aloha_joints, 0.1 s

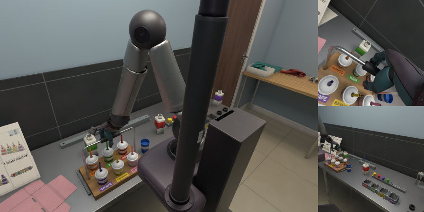R joints -46 26 -13 135 -123 20 157, 395 163 213, 2 -2 -100, 100 0 2, 42, tips 15 19 125, 24 75 125, 6 76 126, -10 39 61, -21 40 58. Torso joints 816. Base. Camera -253 426 828, 64 -57 -52, -64 -77 5
[-0.809, 0.448, -0.220, 2.360, -2.152, 0.354, 2.735, 0.44, 0.015, 0.019, 0.125, 0.024, 0.075, 0.125, 0.006, 0.076, 0.126, -0.010, 0.039, 0.061, -0.021, 0.040, 0.058, 0.816, 0.000, 0.000, 0.000]

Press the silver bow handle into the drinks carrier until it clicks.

[-0.758, 0.465, -0.173, 2.368, -2.240, 0.359, 2.815, 0.44, 0.015, 0.019, 0.125, 0.023, 0.075, 0.125, 0.006, 0.076, 0.126, -0.011, 0.040, 0.069, -0.022, 0.039, 0.059, 0.815, 0.000, 0.000, 0.000]
